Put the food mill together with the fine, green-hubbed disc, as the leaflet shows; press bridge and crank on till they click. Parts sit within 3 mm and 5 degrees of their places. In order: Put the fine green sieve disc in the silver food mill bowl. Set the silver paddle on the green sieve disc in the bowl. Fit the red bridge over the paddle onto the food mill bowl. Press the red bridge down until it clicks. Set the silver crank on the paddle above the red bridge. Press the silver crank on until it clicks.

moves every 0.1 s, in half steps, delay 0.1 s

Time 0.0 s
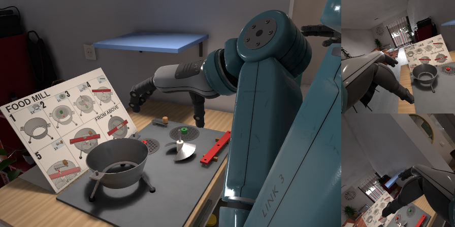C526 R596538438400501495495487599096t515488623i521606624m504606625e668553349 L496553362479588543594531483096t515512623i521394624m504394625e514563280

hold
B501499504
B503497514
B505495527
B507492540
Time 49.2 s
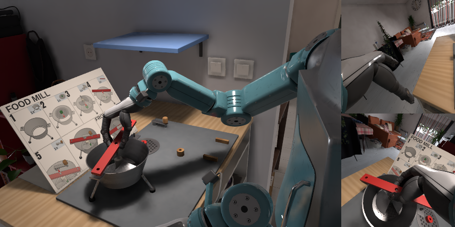C526 R456599412488594469406499535019t515529624i522564625m504563625e545590440 L481610328463590522589527538096t515512623i521394624m504394625e545616272

R500506500
R501508498
hold
R499506498
R498504499
hold
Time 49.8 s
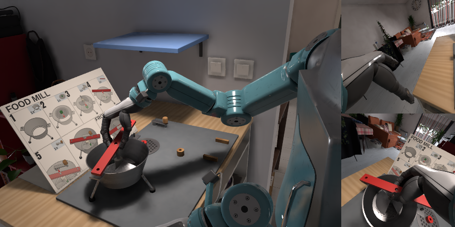C526 R456600412487594469406499535019t515529624i522564625m504563625e545590440 L481610328463590522589527538096t515512623i521394624m504394625e545616272

R501506498
hold
R500508500
R498508499
R498506499
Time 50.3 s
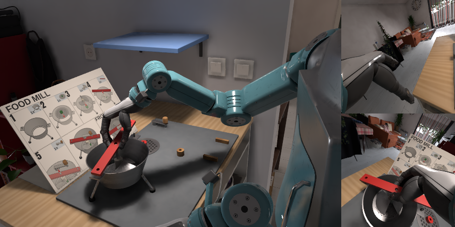C526 R455600412488594469406499535019t515529624i522564625m504563625e545590440 L481610328463590522589527538096t515512623i521394624m504394625e545616272

R500504500
hold
R500506500
hold
R500508500
R498508499
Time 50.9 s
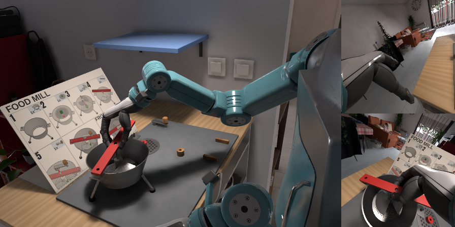C526 R455600412488594469406499535019t515529624i522564625m504562625e545590440 L481610328463590522589527538096t515512623i521394624m504394625e545616272

R499504502
hold
R502500501
R500506500500498500500
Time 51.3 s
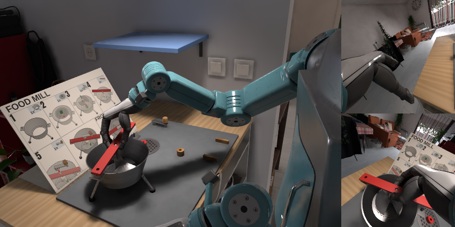C526 R455600413488594469406500535020t515529624i522564625m504563625e545590440 L481610328463590522589527538096t515512623i521394624m504394625e545616272

R500508500
R500508500
R500506500
R500506500500500500500
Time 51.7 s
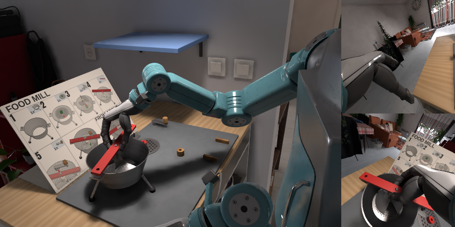C526 R455602413488594468406500534020t515529624i522564625m504563625e545591440 L481610328463590522589527538096t515512623i521394624m504394625e545616272

R500508500
R500508500498500499500
R500506500
R500504500
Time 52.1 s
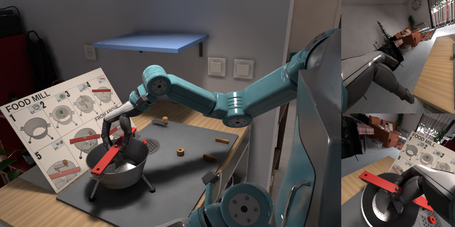C526 R455603413488594468406500534020t515529624i522564625m504563626e546591440 L481610328463590522589527538096t515512623i521394624m504394625e545616272

R500504500499500502500
R500506500498500501500t504514496m501495497
hold
R500506500498500499500
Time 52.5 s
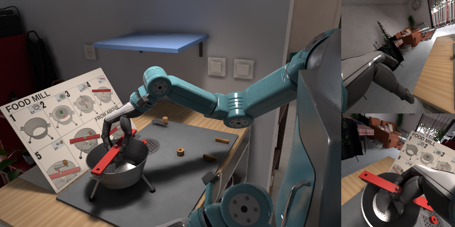C526 R455603413487593466406500534020t515529624i522564625m504563626e547592440 L481610328463590522589527538096t515512623i521394624m504394625e545616272

R500506500
R500506500498498499500
R500508500
R500508500498498499500
